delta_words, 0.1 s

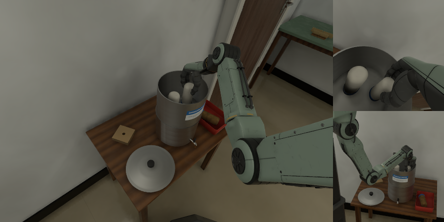R 144 523 620, 0 100 0, -44 0 90, 40, tips 21 26 149, 31 86 150, 8 86 150, -13 52 68. Base. Camera 1434, 5 74 67, 100 -7 0

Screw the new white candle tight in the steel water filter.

R right 1 up 1 tipaway 0 close 12t500499500i500501500m500501500r500499500 B500500500
